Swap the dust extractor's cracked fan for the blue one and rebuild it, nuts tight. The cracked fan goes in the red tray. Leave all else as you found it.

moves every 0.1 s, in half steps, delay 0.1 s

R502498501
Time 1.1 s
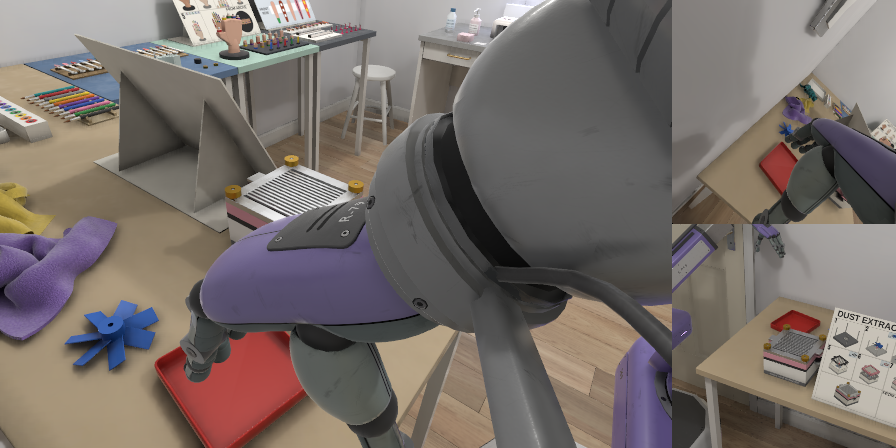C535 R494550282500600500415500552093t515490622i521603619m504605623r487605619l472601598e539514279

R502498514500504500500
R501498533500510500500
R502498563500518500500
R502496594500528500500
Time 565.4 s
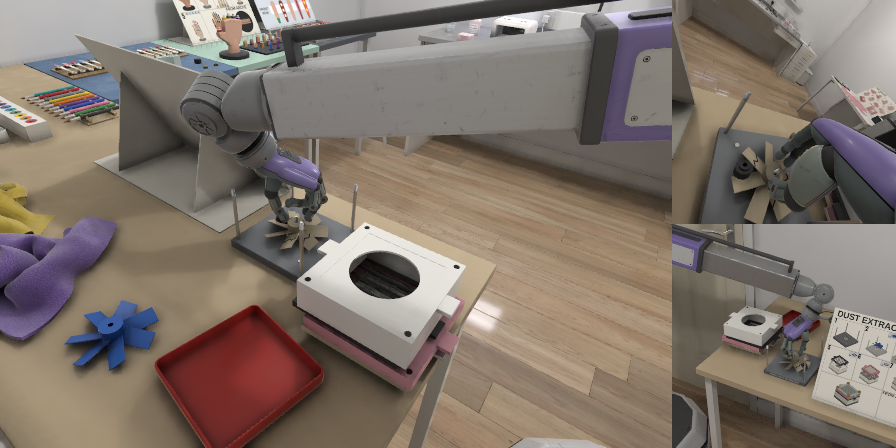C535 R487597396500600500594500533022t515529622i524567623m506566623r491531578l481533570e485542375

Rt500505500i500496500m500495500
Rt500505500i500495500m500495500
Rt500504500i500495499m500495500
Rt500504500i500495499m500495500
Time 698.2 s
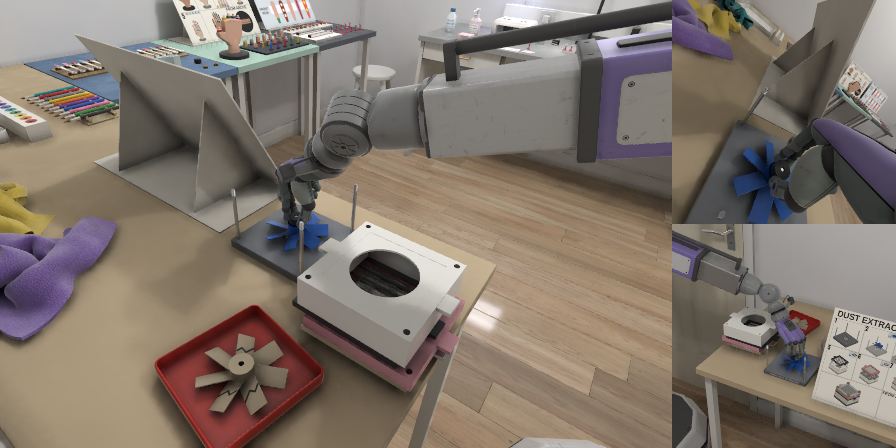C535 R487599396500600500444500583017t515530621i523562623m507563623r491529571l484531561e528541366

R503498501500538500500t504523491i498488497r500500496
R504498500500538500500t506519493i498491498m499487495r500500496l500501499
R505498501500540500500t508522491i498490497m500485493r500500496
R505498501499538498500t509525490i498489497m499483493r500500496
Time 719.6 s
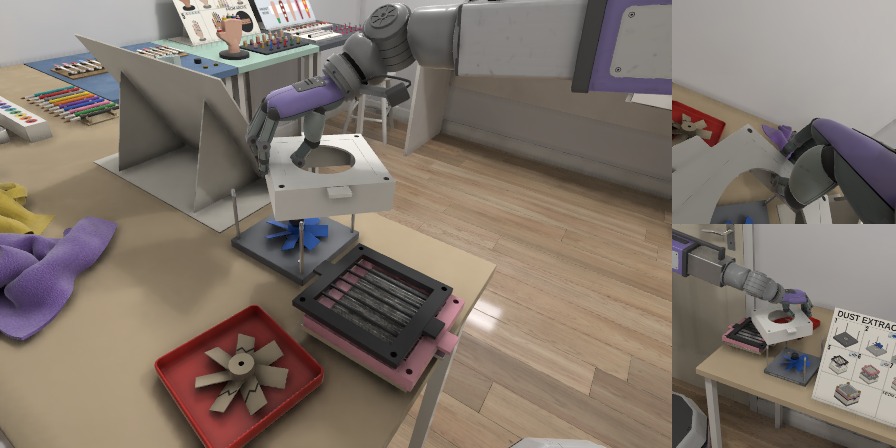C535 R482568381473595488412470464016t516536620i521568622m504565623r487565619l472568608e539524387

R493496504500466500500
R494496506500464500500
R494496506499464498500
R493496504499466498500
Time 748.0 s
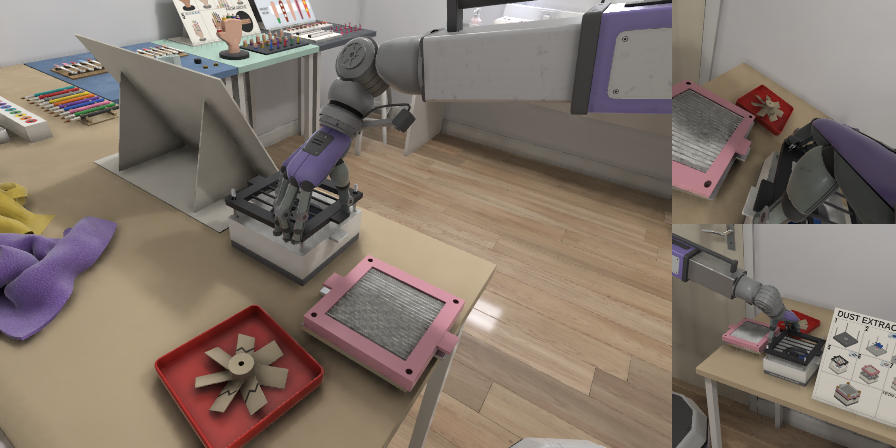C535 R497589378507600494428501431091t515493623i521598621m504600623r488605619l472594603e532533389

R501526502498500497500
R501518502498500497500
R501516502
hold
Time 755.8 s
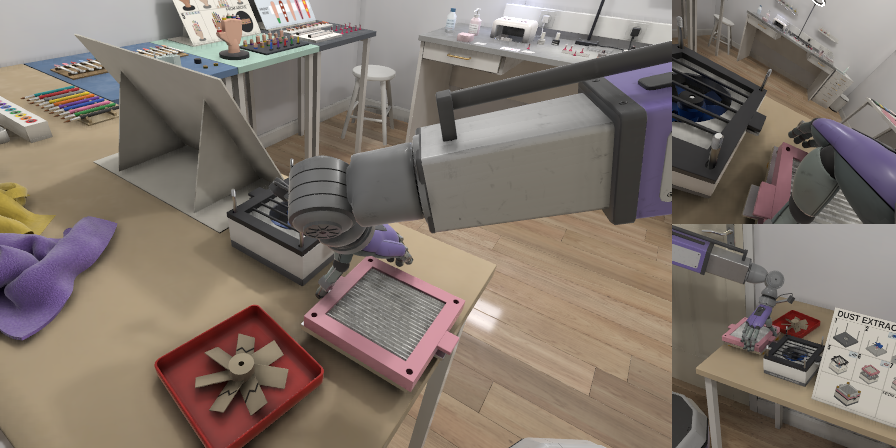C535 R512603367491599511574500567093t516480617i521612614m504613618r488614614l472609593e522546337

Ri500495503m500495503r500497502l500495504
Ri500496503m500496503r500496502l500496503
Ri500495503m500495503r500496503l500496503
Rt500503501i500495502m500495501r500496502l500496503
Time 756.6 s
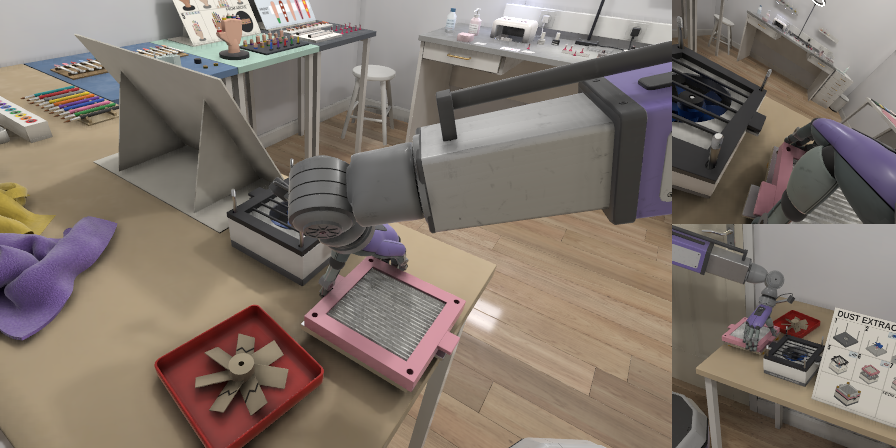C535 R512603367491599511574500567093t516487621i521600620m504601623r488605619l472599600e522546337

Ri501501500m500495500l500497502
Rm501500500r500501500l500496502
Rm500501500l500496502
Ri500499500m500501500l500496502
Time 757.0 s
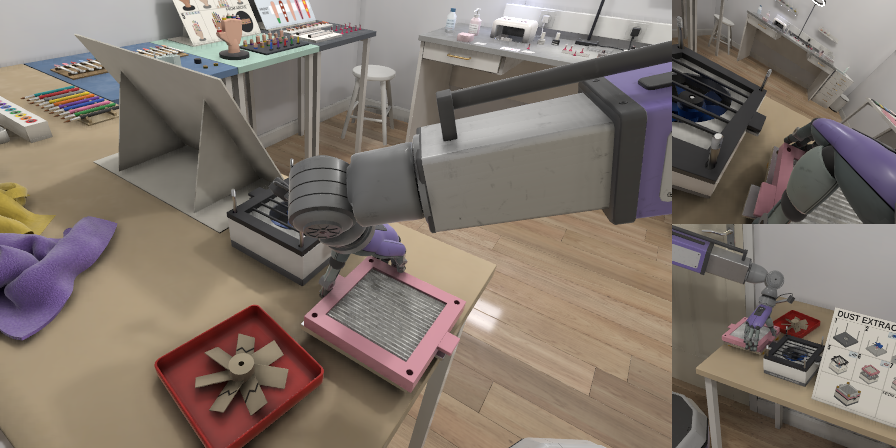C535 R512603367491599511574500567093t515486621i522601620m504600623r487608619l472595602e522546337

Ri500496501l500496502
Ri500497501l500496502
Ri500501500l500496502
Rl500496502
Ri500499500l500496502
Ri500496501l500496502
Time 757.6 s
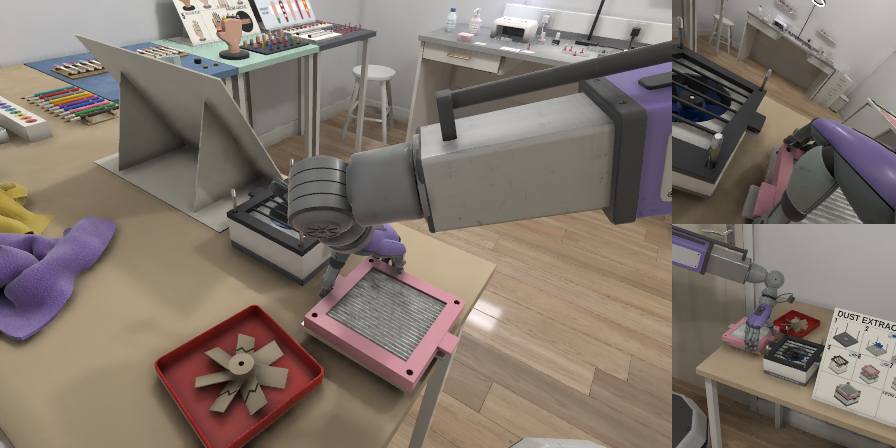C535 R512603367491599511574499567093t515486621i522599620m504600623r487608619l472591604e522546337

Ri500497501
Ri500502499l500496502
Rt500511502m500497500r500496501l500506498
Rt501533503i499492502m500491501r500494502
Rt502553498i499480502m500485500r501492503
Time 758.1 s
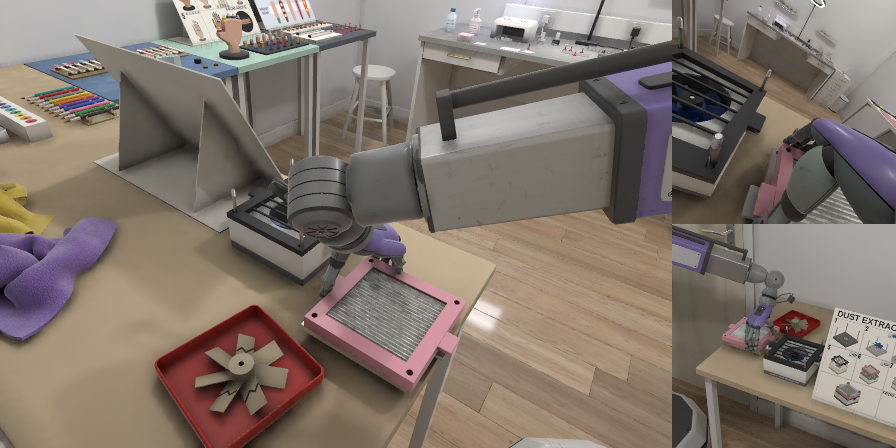C535 R512603367491599511574499568093t515487621i522599621m504600623r487607619l472591604e521546337

Rt502556495i499475502m500481500r501491503
Rt502557493i499472503m500477499r501490503
Rr501489503l500497501
Rm501477499
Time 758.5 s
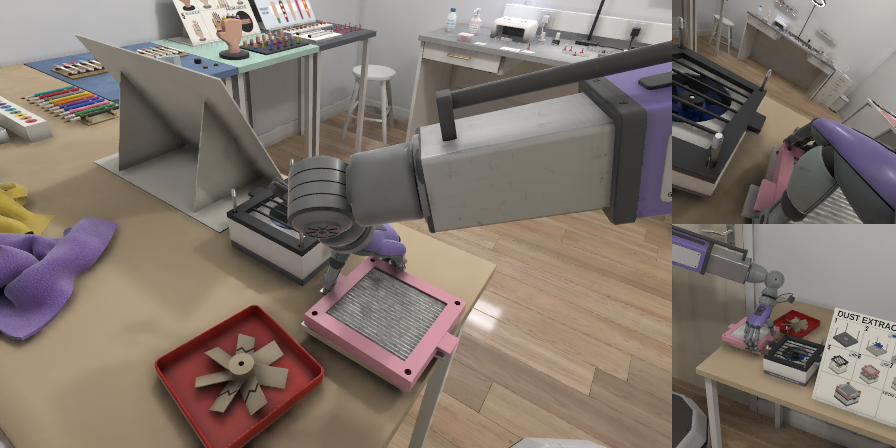C535 R512603367491599511574499568091t516492622i521598621m504600623r487606619l472596601e522546337

hold
R500500500497500499500
R501498502496500498500
R501496502495500496500
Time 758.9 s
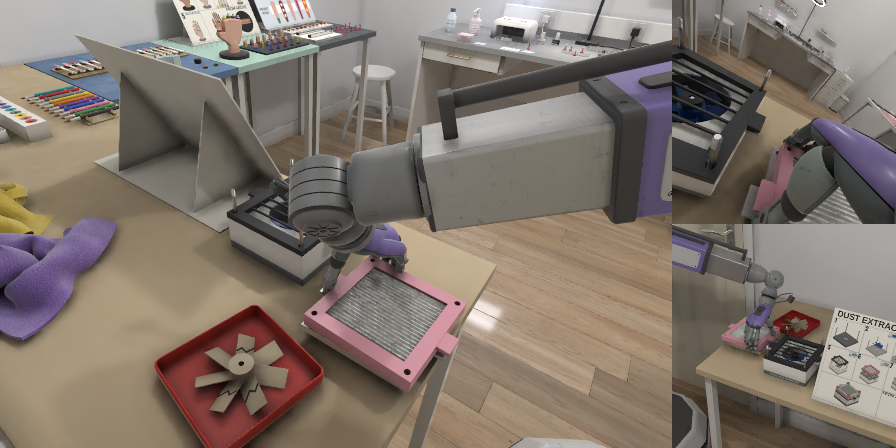C535 R512603367491599509574500568091t517492623i521598621m504599623r487605619l472593602e521545337

R501490502495498496500
R501484502495498496500t500557492
R501480502496498498500
R501480502
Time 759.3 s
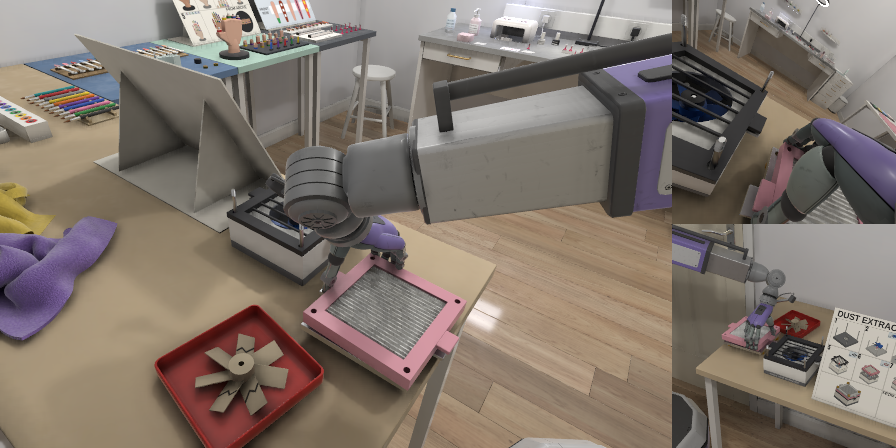C535 R511601367494600506573500568091t517492623i521598621m504599623r487605620l472593602e521543338

R503484501
R503490501t499557492i500473502r501492502
R503494501
hold
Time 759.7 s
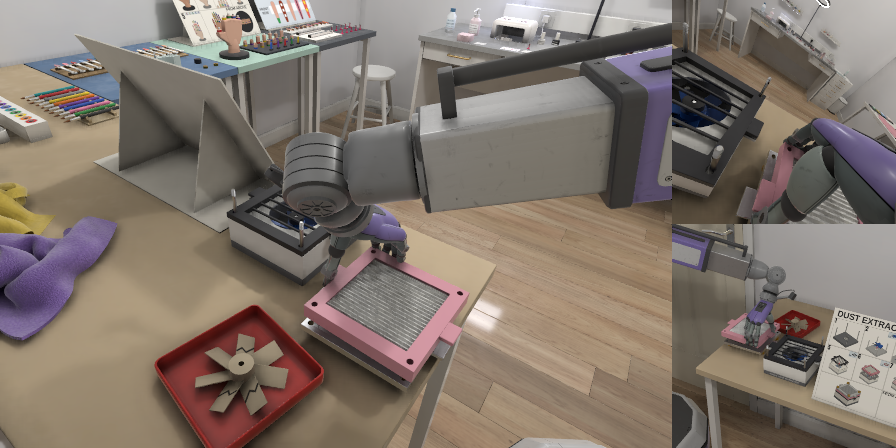C535 R512598367494600506573500569091t517492623i521598621m504599623r487605620l472593602e521541338

R501496502497500499500
R501498502t498557492
hold
hold
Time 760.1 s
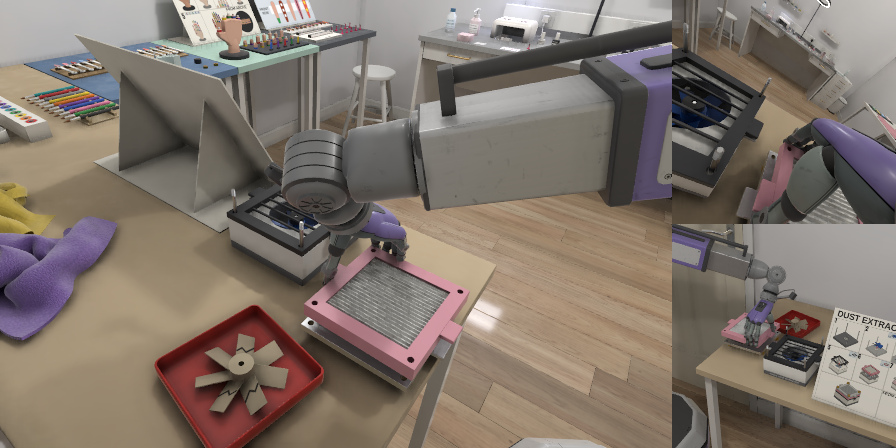C535 R511598367494600505573501569091t516492623i521598621m504599623r488605619l472593602e521541339

hold
R501488502500500500500
R501476502501500502500
R498458504
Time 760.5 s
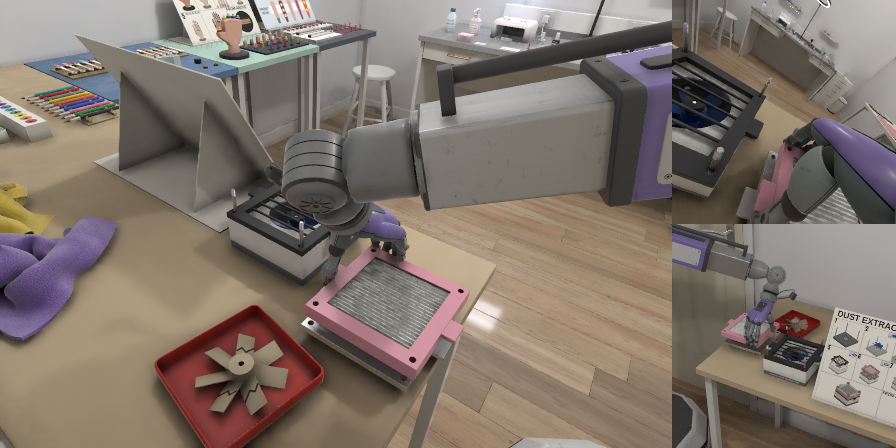C535 R511598368494600505573501569091t515492623i521598621m504599623r488605619l472593602e521541339

R494442506501500502500
R489428509
R488424512500498500500
R487434513500492500500
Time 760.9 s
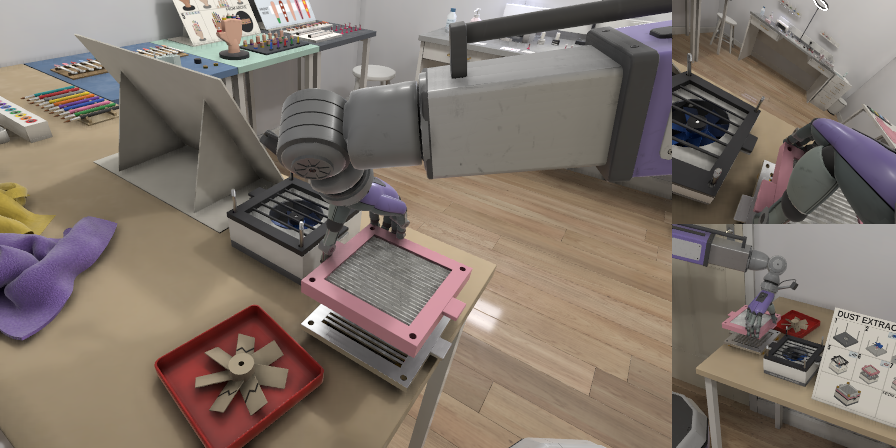C535 R510586369493600507573501569091t515492623i521598621m504599623r488605619l472593602e520531339

R488450512500484500500
R491468508500476500500t499556492m501477499r500491503
R494482506500470500500
R498492504500466500500
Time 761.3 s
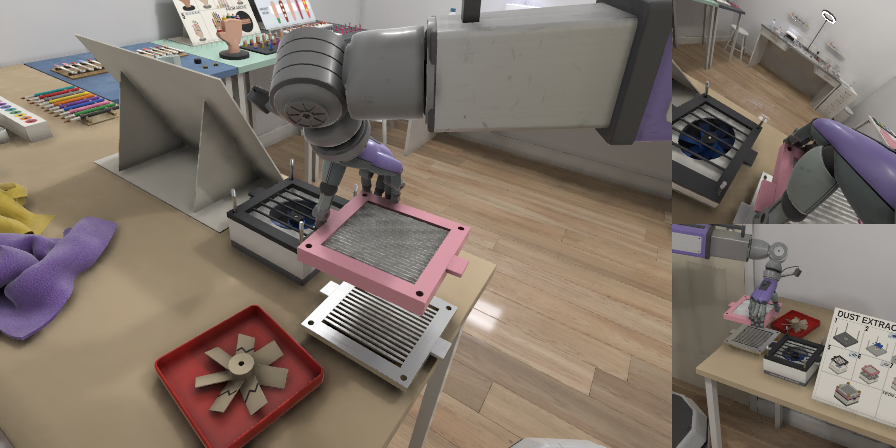C535 R507575371492600506565500576091t515492623i521598621m504599623r488605619l472593602e520522340

R499494505500466500500
R499496505500466500500
R498496504498464501500
R499496503498464501500
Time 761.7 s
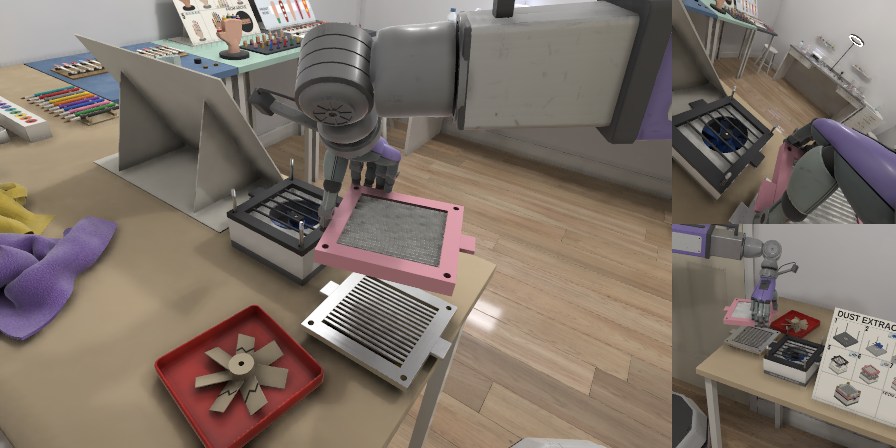C535 R506575371492600504544500590091t515492623i521598621m504599623r487605619l472593602e526521338

R500496504500464500500
R499498505500466500500
R499498505500466500500
R499496505500466500500
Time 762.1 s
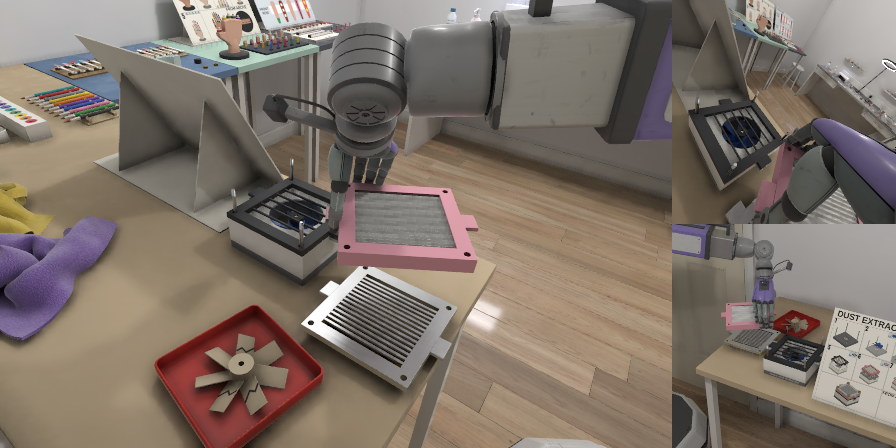C535 R505574372491600501515501599091t515492623i521598621m504599623r487605619l472593602e534521339

R499496503498466501500
R498496504498464501500
R499496505500464500500t499555492m500476499
R499498505500466500500
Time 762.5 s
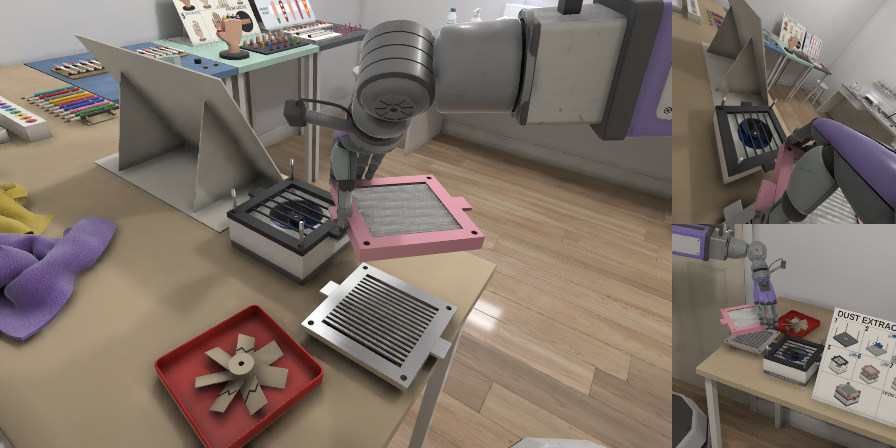C535 R504574373491600498489501599091t515492623i521598621m504599623r487605619l472593602e540520341

R499498503500466500500
R499496503498464501500
R499496505499464503500
R499496505501464502500
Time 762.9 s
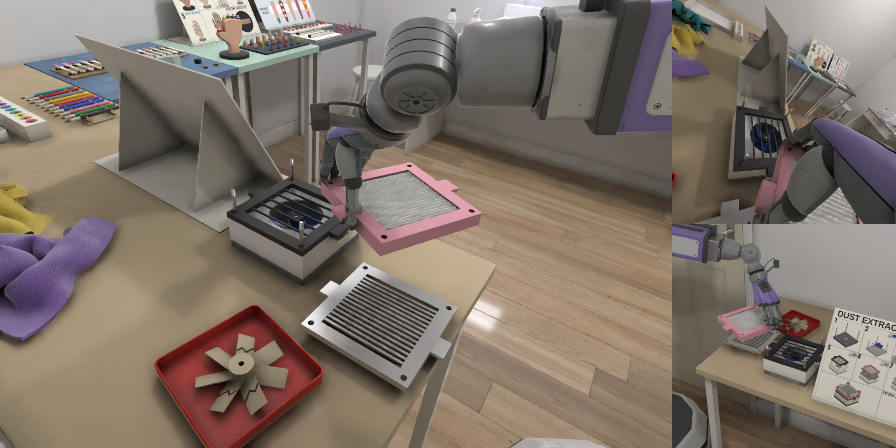C535 R503574373492600496463501593091t515493623i521598621m504599623r487605619l472593602e546520345

R498496504500466500500
R498496504500466500500
R498498504500466500500
R499498505500466500500
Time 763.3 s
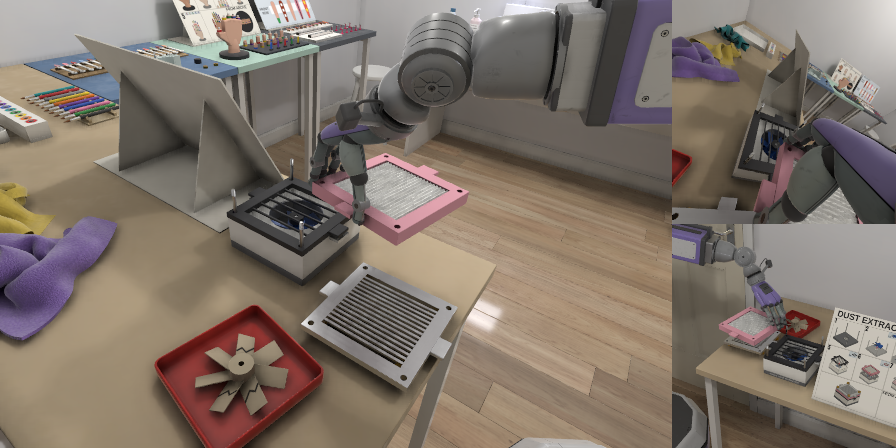C535 R502574374493600494440500580091t515493623i521598621m504599623r487605619l472593602e549520349

R498496504500464500500
R498496504500464500500
R498496504500466500500t499554493i500472502
R499496505500466500500
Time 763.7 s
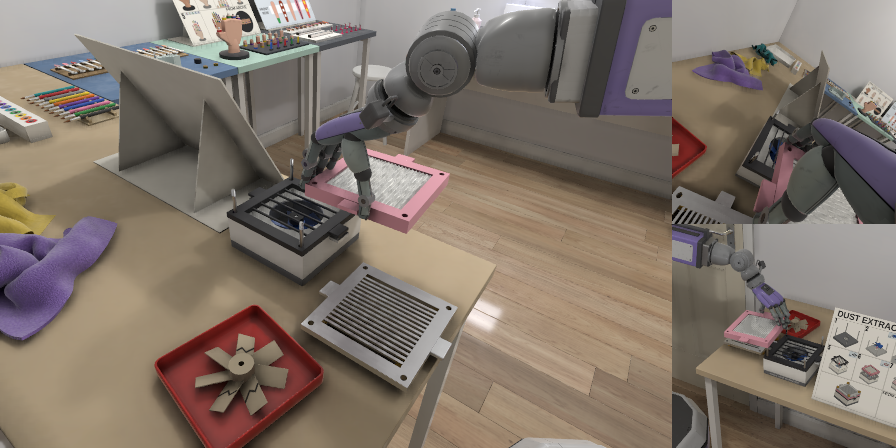C535 R501574374494600492423500564091t515493623i521598621m504599623r487605619l472593602e551520354

R499496505500464500500
R498496504500464500500
R498498504500464500500
R498498504500466500500
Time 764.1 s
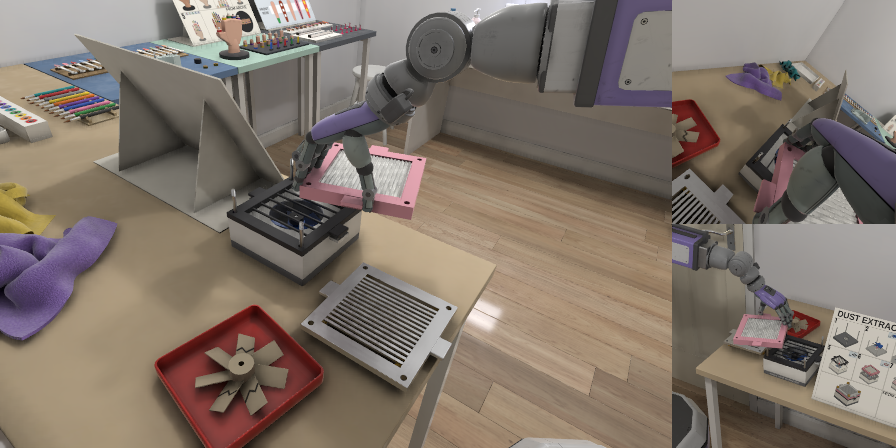C535 R501573375496600491409500542091t515492623i522597621m504599623r487605620l472593602e552520360

R498496504500466500500
R498496504499464498500
R498496504500464500500
R496496505500466500500
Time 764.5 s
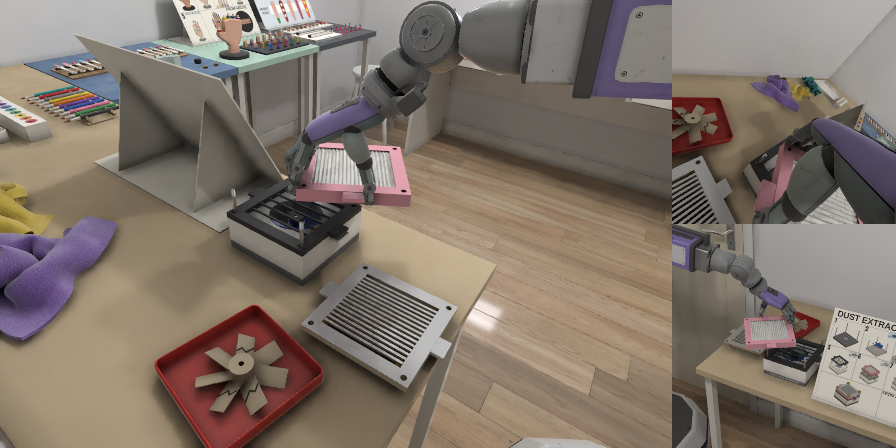C535 R500573376499600490401501517091t515492623i522597621m504599623r487605620l472593602e550520367

R498496504500466500500
R498498504500464500500
R498498504500464500500
R498496504500466500500
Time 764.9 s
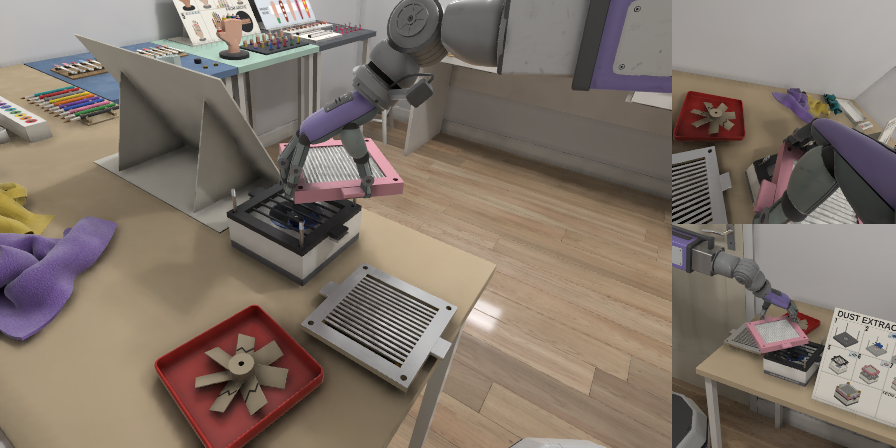C535 R499573376501600491400500491091t515492623i522597621m504599623r487605620l472593602e547520374

R498496504500468500500
R499496503500480500500
R501498502
hold
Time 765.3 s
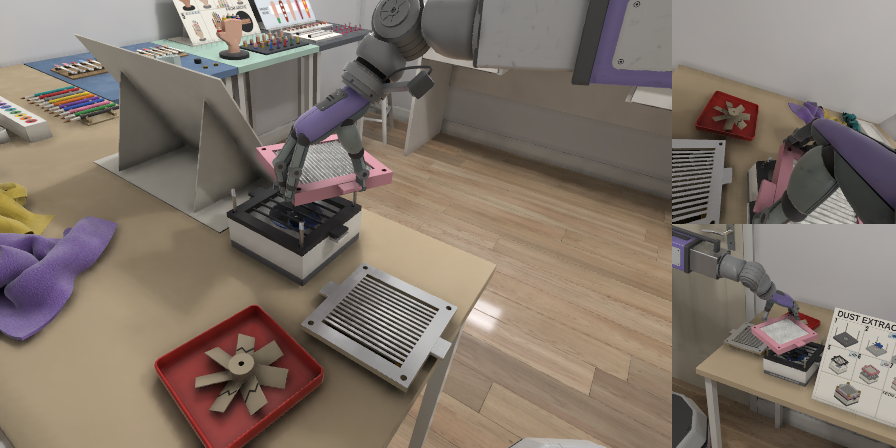C535 R498573377503600491405500469091t515492623i522597621m504599623r487605620l472593602e543520380

hold
R501498502500486500500t499553493
R498496504500470500500
R496496505500464500500
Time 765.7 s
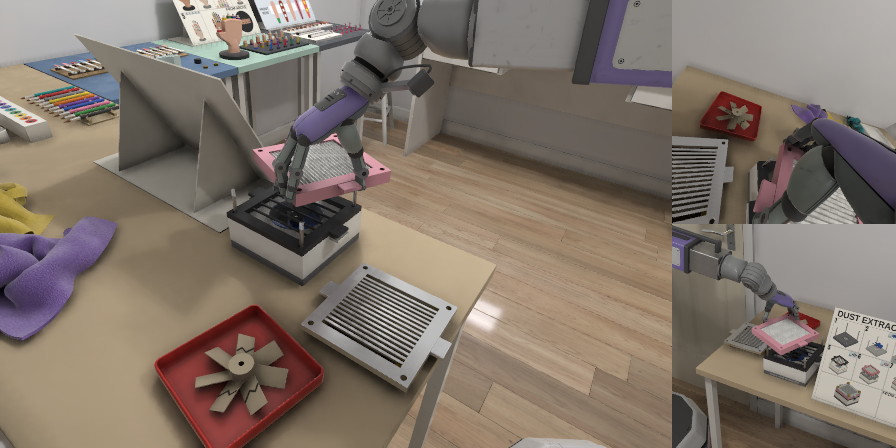C535 R498573377504600491407500463091t515492623i522597621m504599623r487605620l472593602e542520381

R497496502500464500500
R498498501500466500500
R498498504500468500500
R498500504500474500500
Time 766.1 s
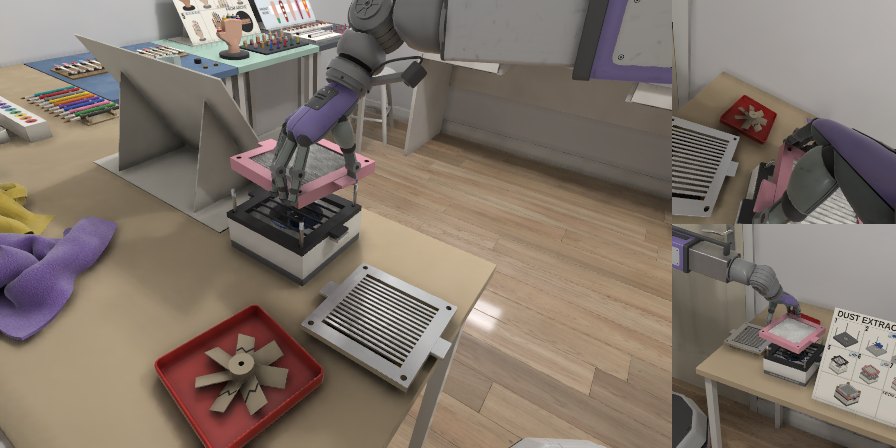C535 R497573378506600492420500440091t515492623i522597621m504599623r487605620l472593602e536520387

R498502501500480500500
R502502499
R503502501503496501500
hold
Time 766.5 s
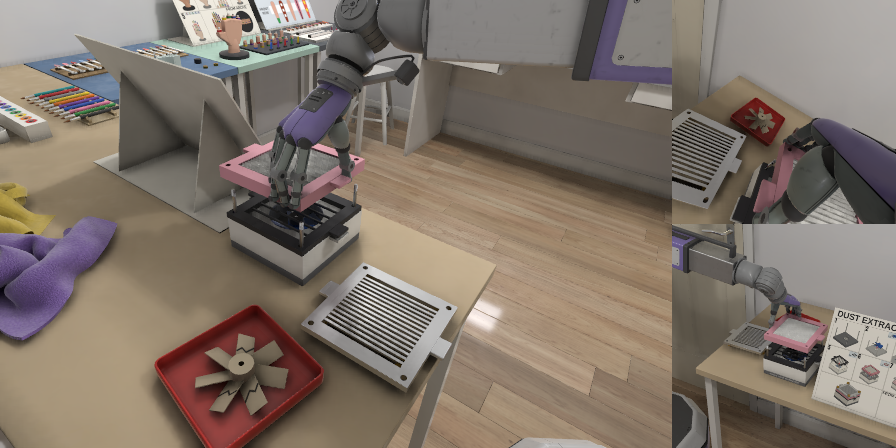C535 R497573378507599493428500431091t515492623i522597621m504599623r487605620l472593602e531521390

hold
R502496499500500500500
hold
hold
R503498501
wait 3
R503506501501500502500
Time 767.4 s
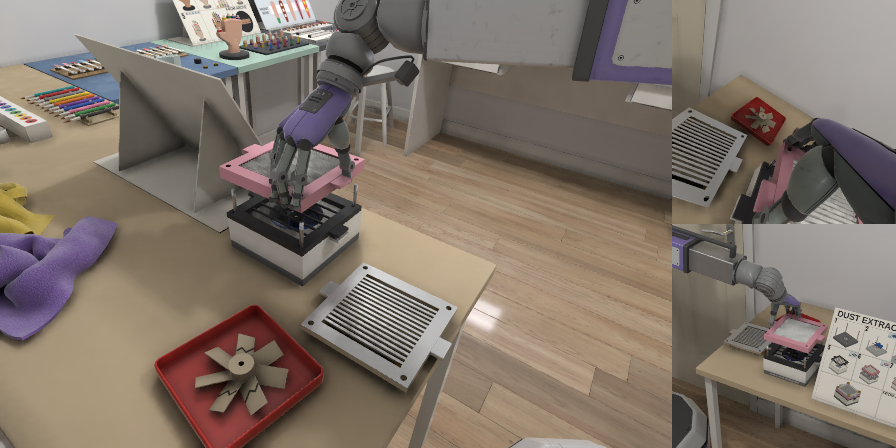C535 R497574378507600494428501430091t515492623i522597621m504599623r487605620l472593602e531521389

R503514501
R503522501501502502500
R504526500
R504522500
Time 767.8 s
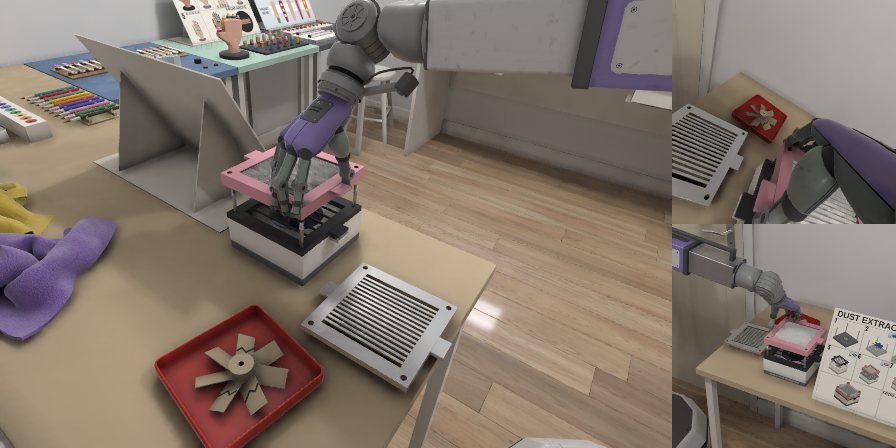C535 R497578378507600494428501431091t515492623i522597621m504599623r487605620l472593602e531524389

R503516501501500502500t500552493m500475499
R503510501
R503506501
R502502499
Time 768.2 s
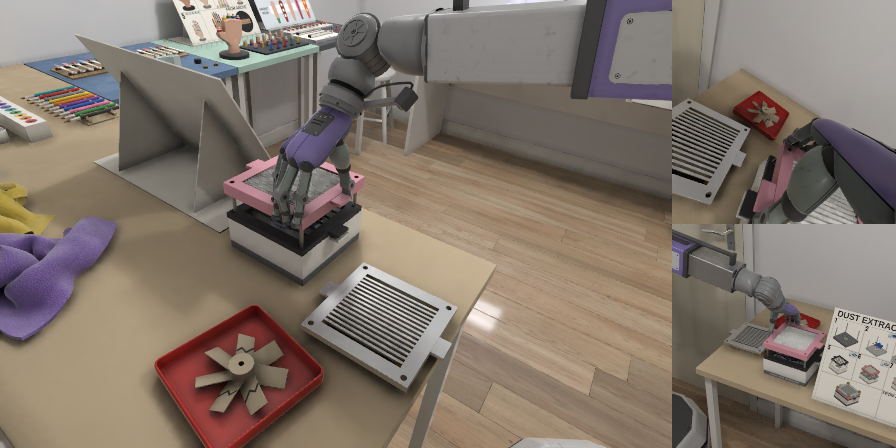C535 R497582378506600494428500431091t515492623i522597621m504599623r487605620l472593602e532528389

hold
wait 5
R503500501
R503502501503500501500
R503504501
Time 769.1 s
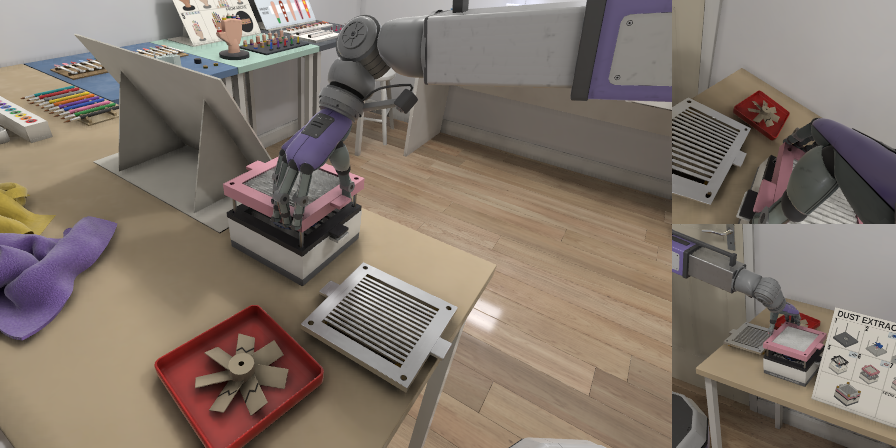C535 R497582378506600494428500431091t515492623i522597621m504599623r487605620l472593602e532528389

R503506501
R501506502
R501504502
hold
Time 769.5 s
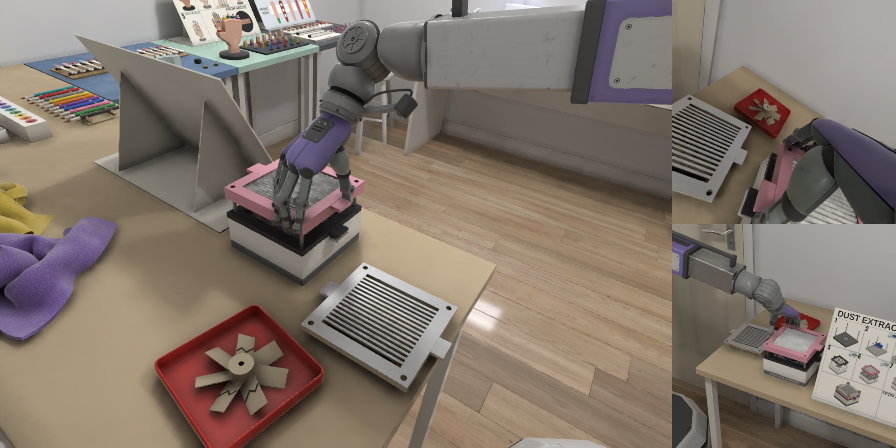C535 R497584378506600495428501431091t516492623i522597621m504599623r487605620l472593602e532529389

hold
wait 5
R502500499
R502504499500500500500
R502512499496498498500
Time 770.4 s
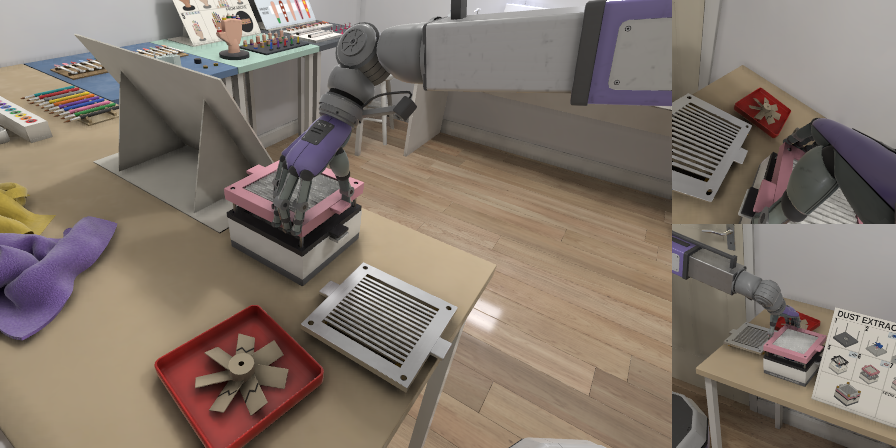C535 R497585378506600495428501431091t516492623i522597621m504599623r487605620l472593602e532530389

R503518501495498496500
R503520501497500495500
R502516499498500497500
R502510499499500498500
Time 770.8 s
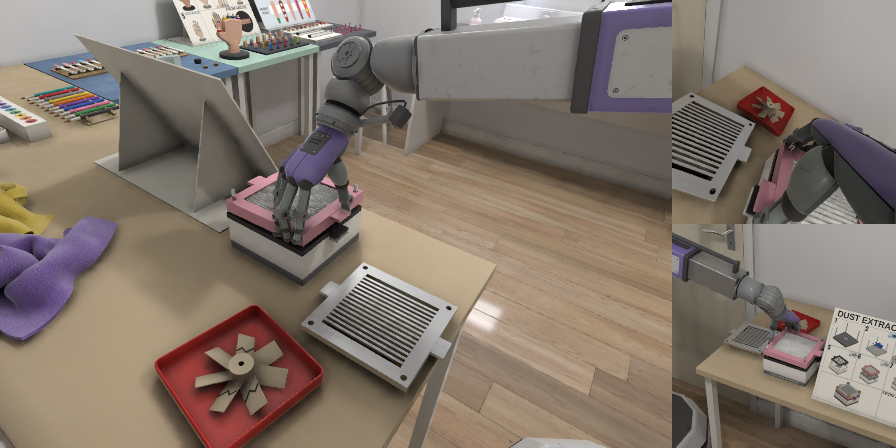C535 R497589378510599492428501430091t516492623i522597621m504599623r487605620l472593602e530533390

R503506501
hold
R503500501499500498500
hold
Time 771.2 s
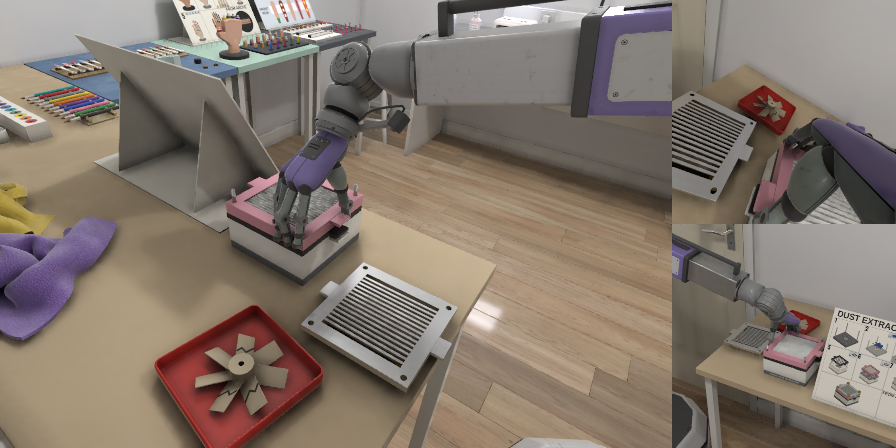C535 R497590378510599491428501430091t516492623i522597621m504599623r487605619l472593602e530535391

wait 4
Rt499527501i500486502m501487501r500495502
Rt501500500i500499500m500499500r501500500
Rt500499500i500501500m500501500r500500499l500501500
Rl500501499
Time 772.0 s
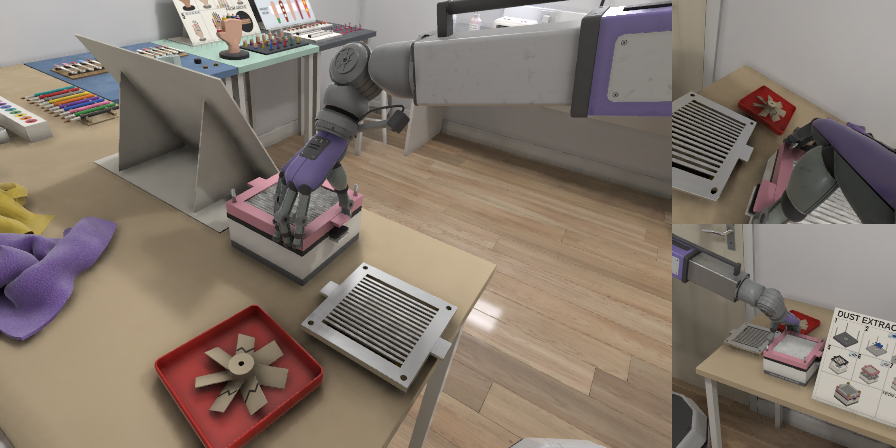C535 R497590378510599491428501430093t516490622i522598621m504600623r488607619l472593602e530535391

Rt500501500i500501500m500501500r499501499l500502499
Rt500501499m500501500r500502499l500502499
Rt500496497i500504498m500505500r500505497l500506497
Rt503491494i500514493m500511496r500508495l500510494
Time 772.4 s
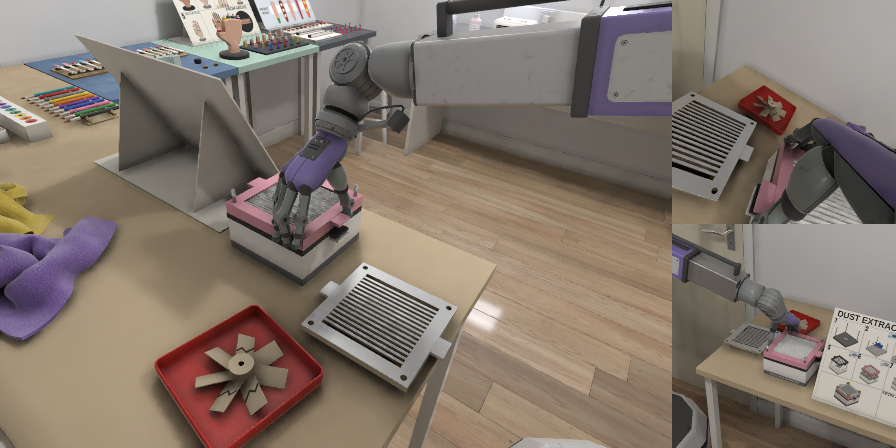C535 R497590378511599491428501430093t516489621i522600620m504602623r487609618l472595601e530535391

Rt503485492i500516490m500513493r500509493l499514491
Rt498490495i500513492m500511494r500506496l500511493
Rt497495498i500503496r500503498l499510492
Rt497499500r500500501l499505496
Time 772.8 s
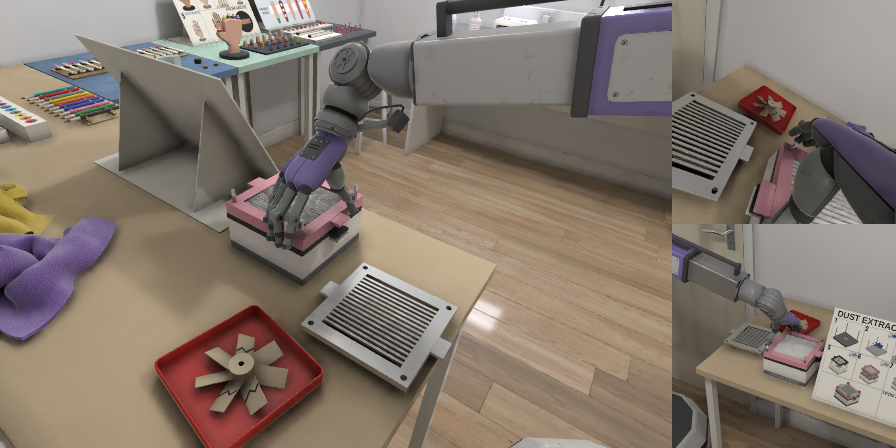C535 R497590378511599491428501430093t514477615i522617611m504616616r487618612l472611591e530535391

Rt501501501r500499500
Rr500499500l500499501
Rt500501500
R500496500
R500488500
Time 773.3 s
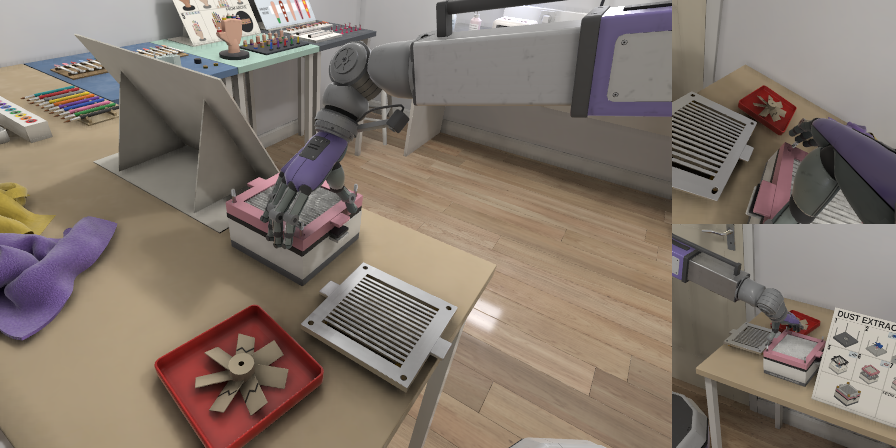C535 R497590378511599491428501430093t515478616i522615611m504617616r487617612l471612590e530535391

R503478501
R503464501500502500500
R503446501500506500500
R504440500501522502500
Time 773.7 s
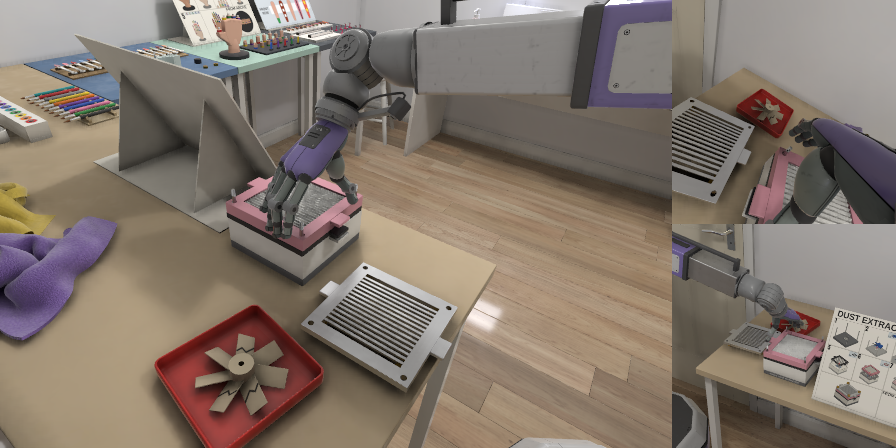C535 R497583378511599491427502432093t515478616i522615611m504617616r487617612l471612591e530529390

R506448499501544502500
R508466498501566502500
R510486496501586502500
R510496496501600502500
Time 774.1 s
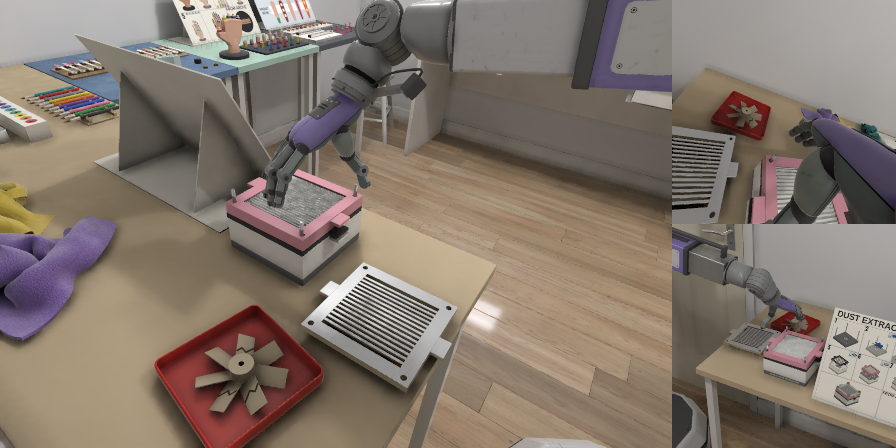C535 R498576377505599488404502471093t515478616i522615611m504617616r487617612l472612590e542522381

R511500495501604502500
R511500495504602502500
R509498495505598501500
R507498496505594501500
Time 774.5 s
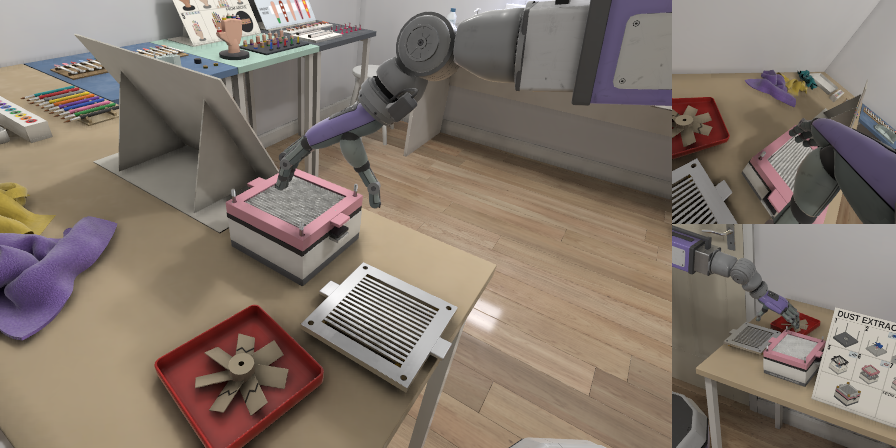C535 R500576377497599488407501536093t515478616i522615611m504617616r487617612l472612590e550522367

R507498496504594500500
R506500494504596500500
R506500494504598500500
R507498496503602498500
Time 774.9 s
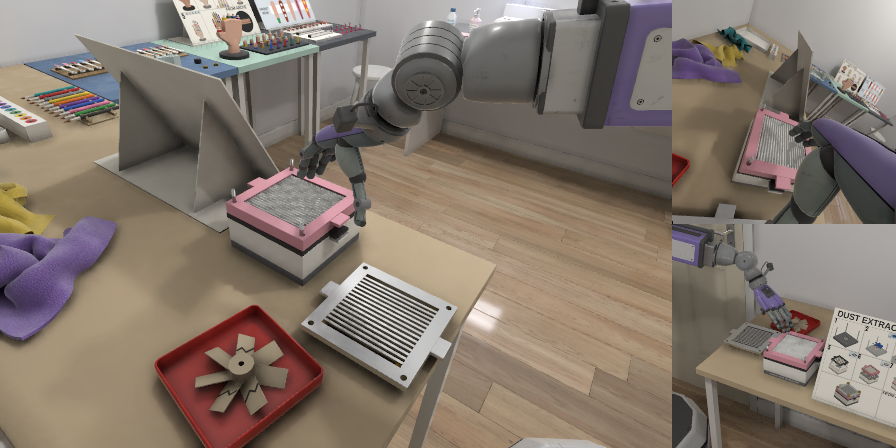C535 R501576376490599494452501587093t515478616i522615611m504617616r487617612l472612591e547522350

R507498496503604498500
R505500497502606496500
R505500497501604495500
R509502495501600495500
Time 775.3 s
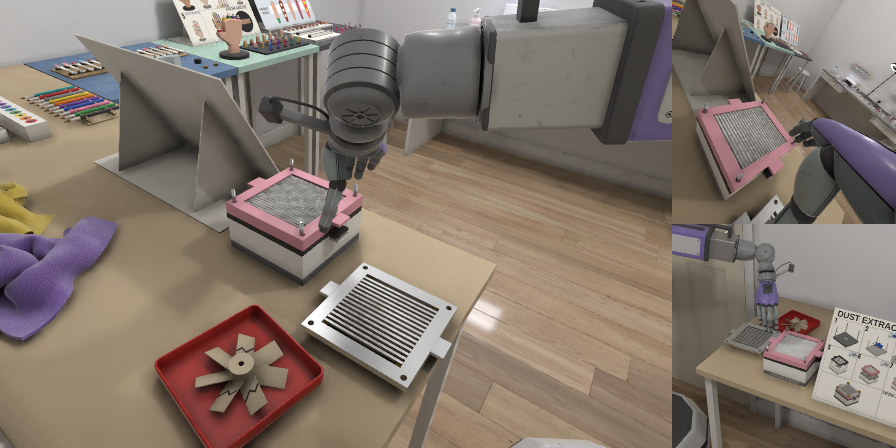C535 R502576375489599503525500597093t515478616i522615611m504617616r487617612l472612591e531522341

R518506487501588495500
R527518483500570496500
R535542481498544497500
R538564481498520497500
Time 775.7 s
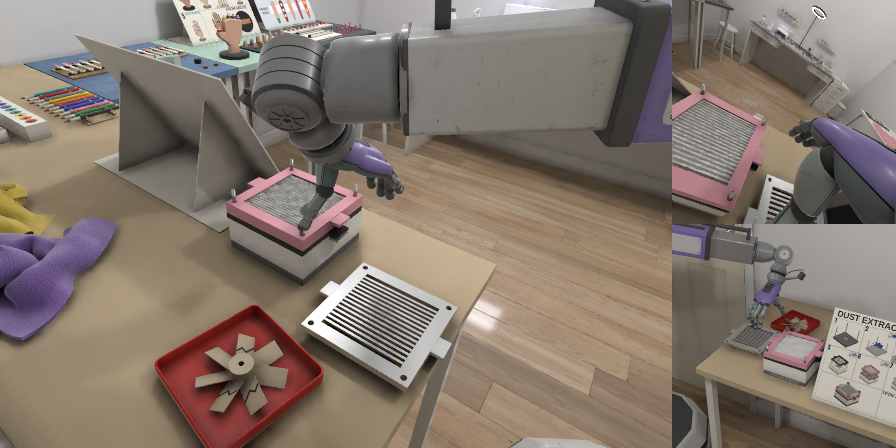C535 R506579372494599508575499566093t515478616i522615611m504617616r487617612l472612591e515524342

R530572484499508498500
R520564490499502498500
R510542496
R504520500
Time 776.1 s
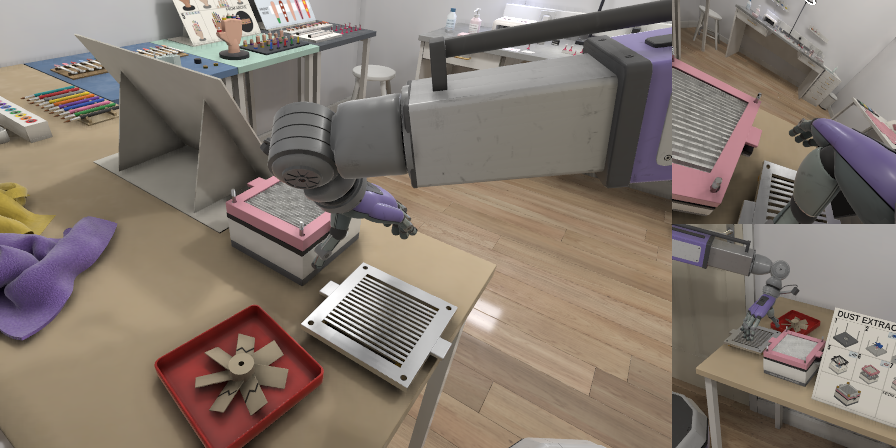C535 R511593369496600508578498562093t515478616i522615611m504617616r487617612l472612591e518536341

hold
hold
hold
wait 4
R502512499
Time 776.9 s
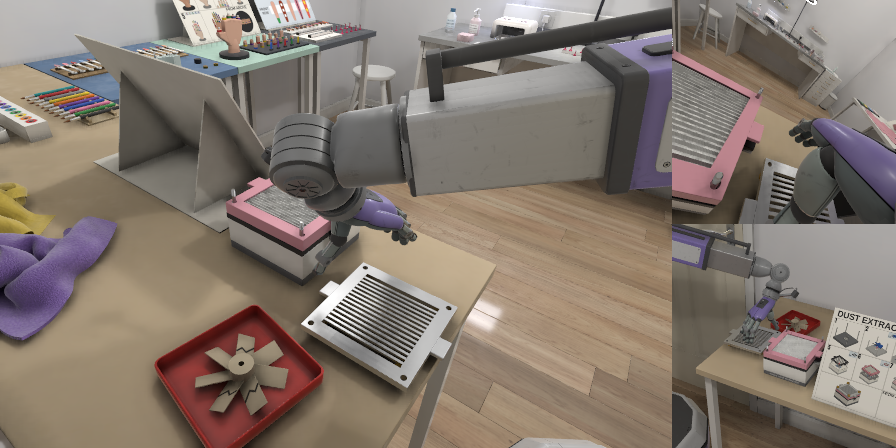C535 R511594369496600508578498562093t515478616i522615611m504617616r487617612l472612591e518538341

R502526499500498500500
R502542499500496500500
R502554496500496500500
R502550496
